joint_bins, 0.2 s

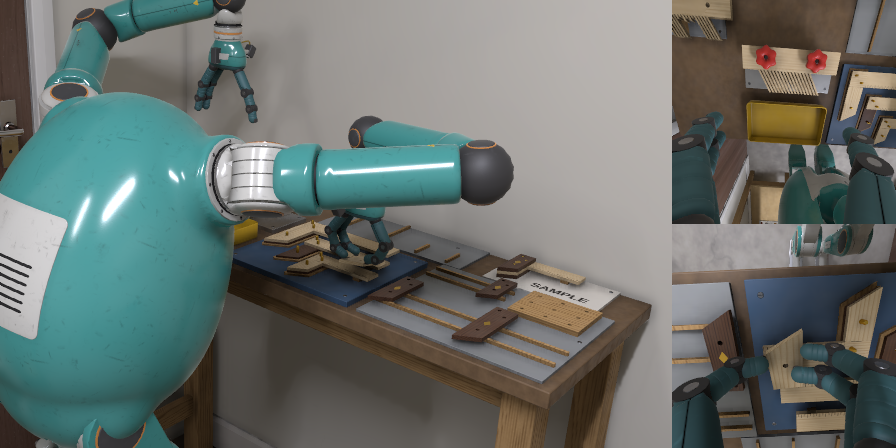R joints 90 86 -62 138 97 -85 -15, 349 -228 43, -1 2 -100, 1 100 2, 26, tips 0 -24 130, 12 24 132, -12 14 128. L joints 122 74 -66 106 -65 106 -25, 439 198 237, 0 0 -100, 0 -100 0, 126, tips 0 75 145, 12 -74 147, -12 -74 147. Torso joints 418. Base. Camera -854 -1062 640, 76 56 -34, 61 -79 5

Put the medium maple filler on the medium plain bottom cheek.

136 102 126 126 124 121 153 23 128 128 128 128 128 128 128 128 128 128 128 128 128 128 128 128 255 128 128 128 128 128 128 128 128 128 128 128 128 128
